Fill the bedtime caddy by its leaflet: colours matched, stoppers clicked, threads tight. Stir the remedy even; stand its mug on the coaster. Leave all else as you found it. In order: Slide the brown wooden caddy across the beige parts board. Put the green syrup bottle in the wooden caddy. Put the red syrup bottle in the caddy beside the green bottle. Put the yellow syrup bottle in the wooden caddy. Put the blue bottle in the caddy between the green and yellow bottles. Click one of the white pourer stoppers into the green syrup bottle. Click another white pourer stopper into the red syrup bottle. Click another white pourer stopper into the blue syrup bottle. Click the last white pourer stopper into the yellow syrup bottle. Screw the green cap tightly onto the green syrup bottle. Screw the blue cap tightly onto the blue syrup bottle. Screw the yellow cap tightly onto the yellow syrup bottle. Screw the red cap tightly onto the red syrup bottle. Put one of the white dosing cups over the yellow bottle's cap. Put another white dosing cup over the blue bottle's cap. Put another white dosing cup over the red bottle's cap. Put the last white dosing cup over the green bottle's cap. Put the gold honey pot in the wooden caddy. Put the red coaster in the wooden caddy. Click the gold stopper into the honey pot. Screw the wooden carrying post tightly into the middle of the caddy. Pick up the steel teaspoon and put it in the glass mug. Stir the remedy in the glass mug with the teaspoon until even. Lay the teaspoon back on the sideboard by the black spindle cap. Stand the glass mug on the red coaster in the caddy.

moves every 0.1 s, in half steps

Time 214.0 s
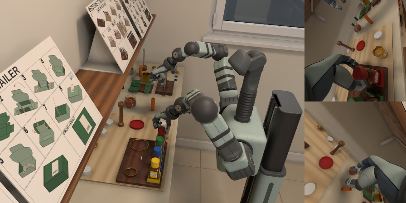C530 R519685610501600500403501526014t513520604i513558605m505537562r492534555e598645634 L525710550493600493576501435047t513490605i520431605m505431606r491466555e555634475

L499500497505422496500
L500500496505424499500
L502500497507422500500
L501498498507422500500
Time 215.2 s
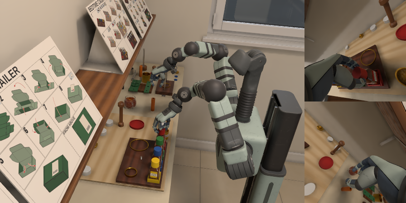C530 R519685610501600500403501526014t513520604i513558605m505537562r492534555e598645634 L526711550500600500591500541031t513484605i520440605m505440606r491466555e568634505

Lt500501500i500505500m500506500
Lt500497499i500502499m500502499
L501500498t501490498i500503499m500504498r500500499
Lt501482496i499505498m500506497r500500497
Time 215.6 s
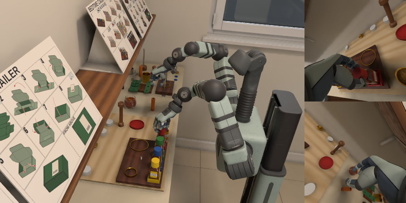C530 R519685610501600500403501526014t513520604i513558605m505537562r492534555e598645634 L526711550500600500591500541029t513484604i520442605m505442605r491466555e568634505

Lt501481496i499507498m500508497
Li499508498m500509497
L501498498502502501500r500500498
L501498498500512500500r500500498
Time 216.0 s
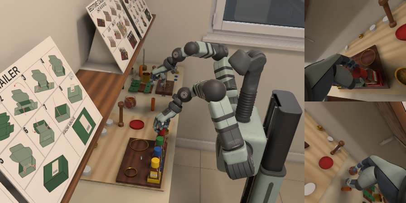C530 R519685610501600500403501526014t513520604i513558605m505537562r492534555e598645634 L526711550500600500592500540027t513482604i520442605m505442605r491466552e567634505

L501500498500526500500r500500498
L501502498500546500500
L501502498500566500500r500499498
L501502498500586500500
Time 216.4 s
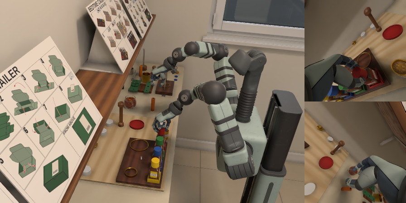C530 R519685610501600500403501526014t513520604i513558605m505537562r492534555e598645634 L525711550500600499600500508027t513482604i520442605m505442605r491466550e565632496

L500504500500598500500
L502504501500600500500r500499498
L503502499500604500500
L503502499500606500500e441548397
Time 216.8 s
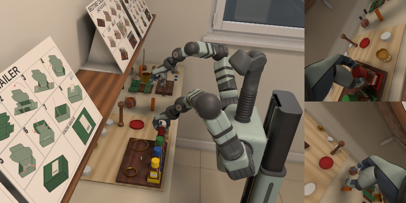C530 R519685610501600500403501526014t513520604i513558605m505537562r492534555e598645634 L525711550499600499578500437027t513482604i520442605m505442605r491465547e556634473

L503502499500604500500
L503502499500604500500
L503502499500604500500
L503502499500606500500
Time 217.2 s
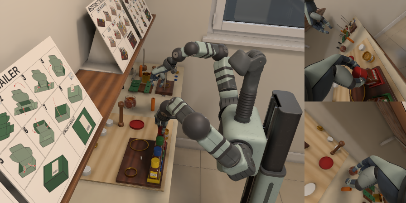C530 R519685610501600500403501526014t513520604i513558605m505537562r492534555e598645634 L526711550498600500511500401027t513482604i520442605m505442605r491465547e546644460

L503502499500606500500
L504504498500604500500
L504504498498598499500
L504502498498586499500
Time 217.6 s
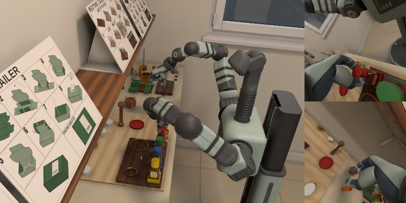C530 R519685610501600500403501526014t513520604i513558605m505537562r492534555e598645634 L526711550498600501439500421027t513482604i520442605m505443605r491465547e541647468

L505502499498572499500t500487497i499506499m500506498r500499500
L504502498498550499500t500496499i500502499m500502499r500499500
L504502498498530499500t500501500i500499500m500499500r500501500
L504502498498514499500r500501500
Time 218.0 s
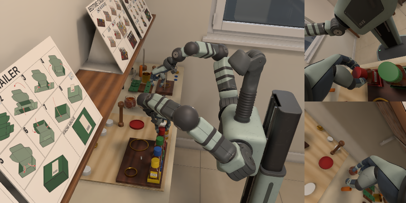C530 R519685610501600500403501526014t513520604i513558605m505537562r492534555e598645634 L526711550499600502413500450029t514484604i520442605m505442605r491464547e540647478

L504502498498502499500i500499500m500499500
L501500498498488499500t499500500i500499500m500498500
L501498498498474499500t500502500i500497500m500497500
L502498497498454499500t500506500i500493500m500492500r500501502
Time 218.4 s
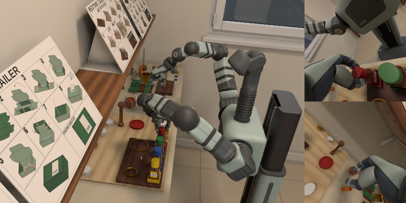C530 R519685610501600500403501526014t513520604i513558605m505537562r492534555e599645634 L526712550500600501417500444032t513485605i520440605m505440605r491465547e540647476

L499496497500434500500t500506500r500501504e495506441
L499496497500416500500t500504500i500495500r500502505
L499498497500404500500t499500500r500501505
L501498498500398500500r500500504
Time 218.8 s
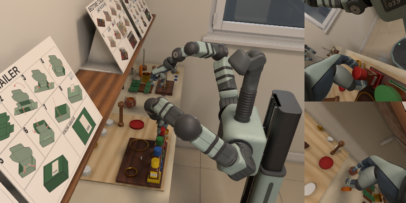C530 R519685610501600500403501526014t513520604i513558605m505537562r492534555e598645634 L526711550500600500464499407044t513490605i520433605m505433605r491467552e541648463

L503496499500396500500t500498500r500499503
L503498499502394501500e529474494
L500498500502394501500r500500501
L500498500500394500500
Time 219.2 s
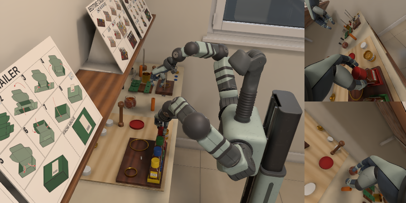C530 R519685610501600500403501526014t513520604i513558605m505537562r492534555e598645634 L526711550500600500541500409043t513489605i520433605m505433605r491466555e548641461

L500498500500396500500
L502500501502394501500
L500500500502394501500
L501498498500396500500e545486616
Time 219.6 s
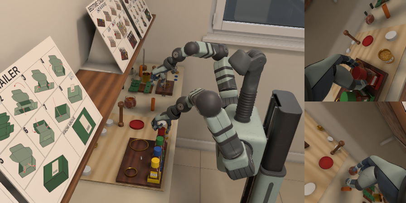C530 R519685610501600500403501526014t513520604i513558605m505537562r492534555e598645634 L526711550499600500594501465043t513489605i520433605m505433605r491466555e560632482

L501500498500400500500t500498500i500501500m500502500
L501500498502414501500t500495500i500505500m500505500
L501500498502432501500t500495500
L502500497500454500500t500495500i500505500m500505500
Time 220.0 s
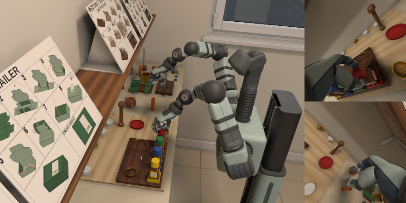C530 R519685610501600500403501526014t513520604i513558605m505537562r492534555e598645634 L526712550499600500596501528035t513485605i520437605m505437605r491466555e566633501

L502500497500472500500t500496500i500504500m500505500
L502498497500486500500t500496500i500504500m500505500
Lt500501500i500504500m500501500
L501500498t500501500i500504501
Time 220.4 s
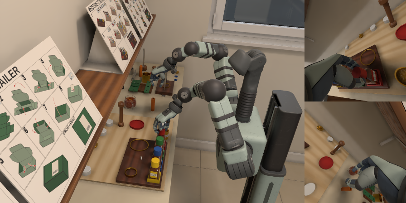C530 R519685610501600500403501526014t513520604i513558605m505537562r492534555e598645634 L526712550499600500591501541030t513484605i520441605m505440606r491466555e568634506

Lt500495499i499500500m500503499
Lt501487497i499502499m500506498r500500498
Lt501485497i499504498m500507498
Lr500500497
Li500505499
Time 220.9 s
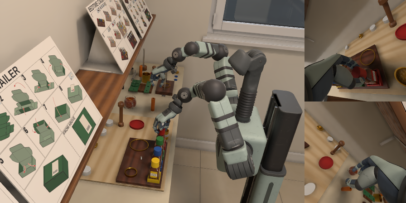C530 R519685610501600500403501526014t513520604i513558605m505537562r492534555e598645634 L526712550499600500591501541027t513481604i520441605m505441605r491466553e567634506

L501498498500502500500i500506499m500507498r500500498
L501498498500512500500t501487497m500508498r500500498
L502500497502526501500i499506499r500500498
L504500498502546501500t501486497r500500498
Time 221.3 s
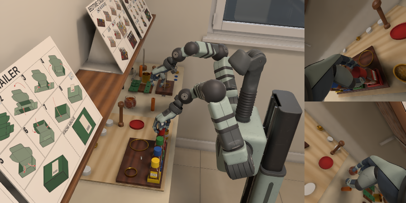C530 R519685610501600500403501526014t513520604i513558605m505537562r492534555e598645634 L526712550499600500596501527027t513481604i520442605m506441605r491466550e567633503

L504502498502566501500r500499498
L504502498500586500500r500499498
L504502498501598498500t501484496i499507498m499508497r500499498e451506391
L504502498501602498500t501483496m499509497
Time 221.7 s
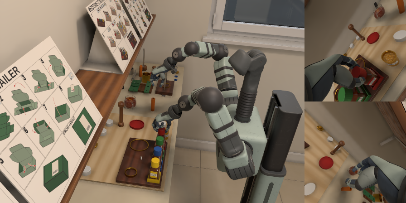C530 R519685610501600500403501526014t513520604i513558605m505537562r492534555e598645634 L526712550500600501593501463026t513481604i520442605m505441605r491465548e560631484

L504502498500604500500r500499499
L504502498500604500500
L504500498500604500500
L502500497500606500500e448560439
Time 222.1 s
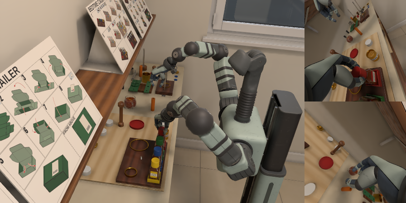C530 R519685610501600500403501526014t513520604i513558605m505537562r492534555e598645634 L526712550500600500540500408026t513481604i520442605m504441605r491464547e550640462

L501502498500608500500
L501502498500604500500
L501502498500604500500
L501502498500604500500
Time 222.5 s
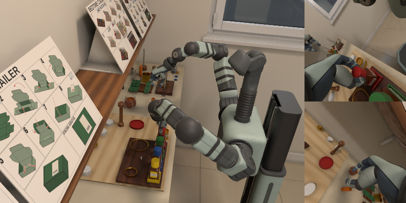C530 R519685610501600500403501526014t513520604i513558605m505537562r492534555e598645634 L526712550501600500463500407026t513481604i520442605m504441605r491464547e542648461

L501502498500602500500t500483495
L501502498500586500500
L502500497500570500500t499487497i499506499m501507498
L504500498499548502500t500496500i500502500m500502500
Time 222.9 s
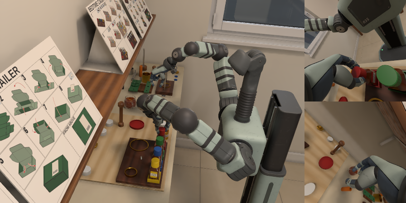C530 R519685610501600500403501526014t513520604i513558605m505537562r492534555e599645634 L526712550501600500417501444027t513481604i520441605m505441605r491464547e539648475

L504500498499528502500t501500500i500499500m499500500
L502502497498514499500t501500500m499499500
L501502498498502499500t500500499i500499500
L501500498500488500500t500501500i500499500m500499500
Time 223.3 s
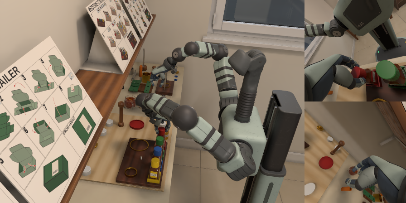C530 R519685610501600500403501526014t513520604i513558605m505537562r492534555e598645634 L526712550501600499414501449031t513483604i520440605m504440605r491464547e540648478

L503498499502474501500t500502500i500497500m500497500
L503496499501454503500t500506500i500493500m501493500r500501502
L503496499499434502500r500501504
L503496499500416500500r500501504e502506431
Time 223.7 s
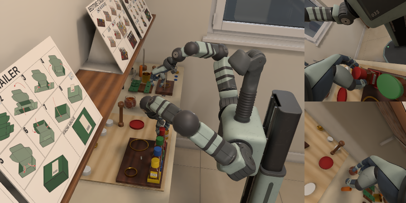C530 R519685610501600500403501526014t513520604i513558605m505537562r492534555e599645634 L526712550500600499439500421042t513488604i520434605m505434606r491465550e540648470

L501498498502404501500t499501500r500501505
L501498498502398501500r500501504
L501496498500394500500r500501503
L502496501500394500500r500500502
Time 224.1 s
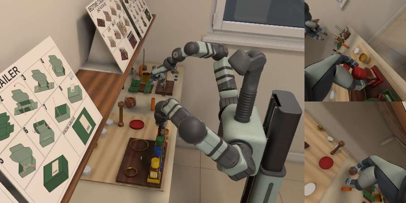C530 R519685610501600500403501526014t513520604i513558605m505537562r492534555e598645634 L526712550500600499512499401043t512489604i520433605m505433606r491467554e544646459

L502498501502394501500e532464524
L500500500502394501500
L500500500500396500500
L500498500500394500500
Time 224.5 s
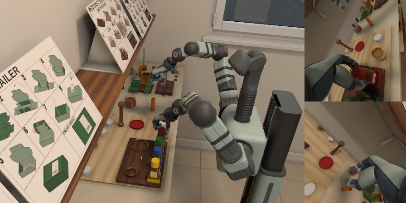C530 R519685610501600500403501526014t513520604i513558605m505537562r492534555e598645634 L526712550500600500579500439043t512489604i520433605m505433606r491466555e553636469

L500498500500394500500
L501500498500396500500
L501500498502400501500t500498500i500501500m500502500e537502613
L501500498502414501500t500495500i500505500m500505500
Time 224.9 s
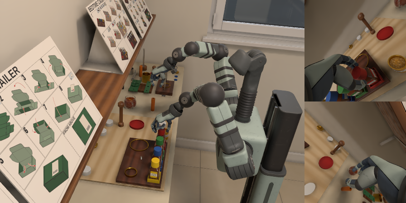C530 R519685610501600500403501526014t513520604i513558605m505537562r492534555e598645634 L526712550500600500599500516039t512487604i520435605m505435606r491466555e564633498

L501500498500430500500t500495500m500505500
L502498497500452500500t500495500i500505500m500505500
L502500497500472500500t500496500i500504500m501505500
L502500497500488500500t500496500i500504500m501506500e511502516
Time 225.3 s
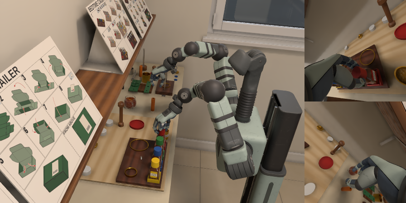C530 R519685610501600500403501526014t513520604i513558605m505537562r492534555e598645634 L526712550500600500591500540030t512483605i520440605m505440606r491466555e567634505

Lt500501500i500504500m500506500
Lt500497499i500501500m500502499
Lt501489498i500503499m499504498r500500499
Lt502482496i499505499m500506497r500500497
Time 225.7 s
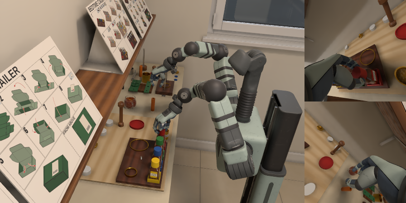C530 R519685610501600500403501526014t513520604i513558605m505537562r492534555e598645634 L526712550500600500591500540028t513481604i520441605m505441605r491466554e568634505

Lt502482496i499507498m500508497
Li499508498m500510497
Lr500500498
L501498498500502500500t501483496r500500498
L501498498500512500500r500500498
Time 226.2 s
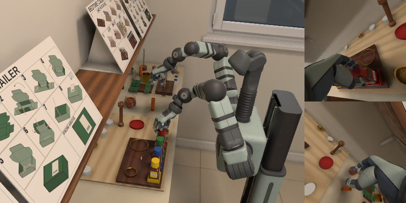C530 R519685610501600500403501526014t513520604i513558605m505537562r492534555e598645634 L526712550500600500592500540027t513481604i520441605m506441605r491466551e568634505

L501500498500526500500
L502500497502546501500r500499498
L504502498503566499500
L504502498501584498500
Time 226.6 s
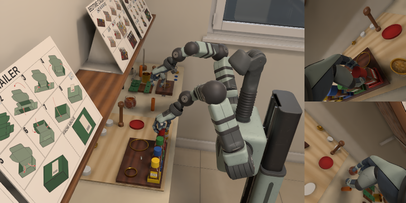C530 R519685610501600500403501526014t513520604i513558605m505537562r492534555e598645634 L526712550500600500600500508027t513481604i520441605m505442605r491465549e565631495

L503502499500596500500r500499498
L503502499500604500500
L504502498500604500500e438536386
L502502497500604500500
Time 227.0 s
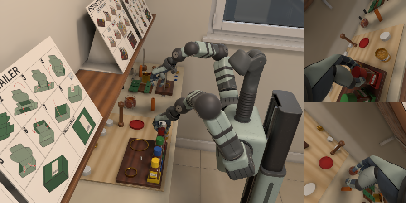C530 R519685610501600500403501526014t513520604i513558605m505537562r492534555e598645634 L526712550500600500578500438027t513481604i520441605m505442605r491464547e555634472

L502502497500604500500
L502500497500604500500
L501502498500606500500
L501502498500604500500
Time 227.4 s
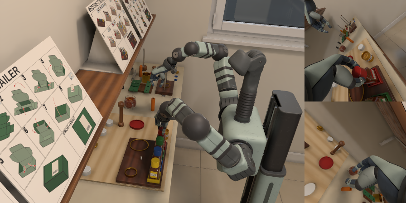C530 R519685610501600500403501526014t513520604i513558605m505537562r492534555e598645634 L526712550500600500511500401027t513481604i520441605m505442605r491464547e546644459

L501502498500604500500
L501502498500604500500
L501502498500600500500
L501502498500588500500
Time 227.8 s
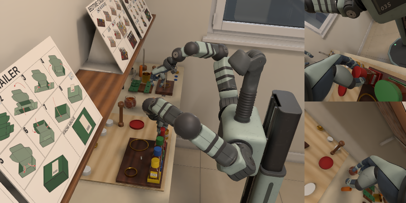C530 R519685610501600500403501526014t513520604i513558605m505537562r492534555e599645634 L526712550500600500439500421027t513481604i520441605m505442605r491464547e540648468

L502500497498570499500t500487497i499506499m500507498
L502500497497548501500t500496499i500502499m500502499
L502502497499528502500t500501500i500499500m500499500
L502500497500514500500
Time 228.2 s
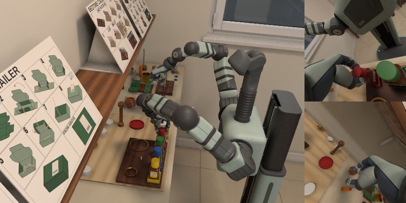C530 R519685610501600500403501526014t513520604i513558605m505537562r492534555e599645634 L526712550500600500413500450029t513482604i520440605m505441605r491464547e540647478

L502500497500502500500i500499500m500499500
L501500498500488500500t500501500i500499500m500499500
L503498499500476500500t500503500i500497500m500497500
L503498499500460500500t500507500i500494500m500492500r500501502
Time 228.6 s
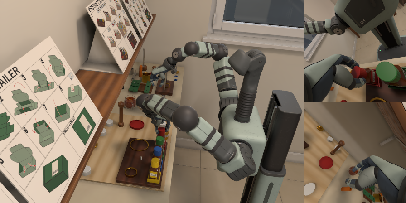C530 R519685610501600500403501526014t513520604i513558605m505537562r492534555e598645634 L526712550500600500417500444033t513484604i520439605m505439606r491464547e540648477

L503496499500440500500t500505500m500493500r500501504e497506447
L503496499500422500500m500496499r500502505
L501498498500410500500r500501505
L501498498502404501500r500500504
